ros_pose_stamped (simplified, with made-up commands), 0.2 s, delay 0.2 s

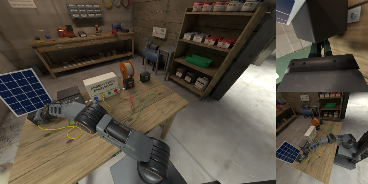R 636 472 53, 41 65 -64, 1 -70 -71, 12. Base. Camera 10 121 601, 63 -41 -66, -55 -84 0
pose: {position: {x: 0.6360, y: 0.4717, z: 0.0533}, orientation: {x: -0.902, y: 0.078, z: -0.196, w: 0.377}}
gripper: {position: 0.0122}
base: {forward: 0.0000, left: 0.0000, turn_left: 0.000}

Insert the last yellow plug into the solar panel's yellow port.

pose: {position: {x: 0.6369, y: 0.4712, z: 0.0536}, orientation: {x: -0.902, y: 0.078, z: -0.197, w: 0.376}}
gripper: {position: 0.0242}
base: {forward: -0.0003, left: 0.0000, turn_left: 0.001}
